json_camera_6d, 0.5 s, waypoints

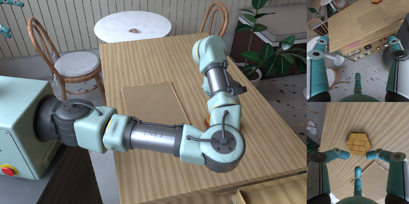R 238 0 874, 34 59 73, -90 42 8, 43, tips 0 -30 133, 26 15 133, -25 15 132. L -550 -306 979, 81 37 46, 22 55 -81, 142, tips 0 82 147, 71 -41 147, -71 -41 147. Base. Camera 738, 0 -75 -66
{"right": {"position": [0.238, 0.000, 0.874], "rotation": [0.255, 0.686, -0.681, -0.904, 0.420, 0.085], "gripper": 0.043, "thumb": [0.000, -0.030, 0.133], "index": [0.026, 0.015, 0.133], "middle": [-0.025, 0.015, 0.132]}, "left": {"position": [-0.550, -0.306, 0.979], "rotation": [0.548, -0.754, -0.362, 0.216, 0.546, -0.809], "gripper": 0.142, "thumb": [0.000, 0.082, 0.147], "index": [0.071, -0.041, 0.147], "middle": [-0.071, -0.041, 0.147]}, "base": [0.000, 0.000, 0.000]}

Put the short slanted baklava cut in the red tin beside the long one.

{"done": true}
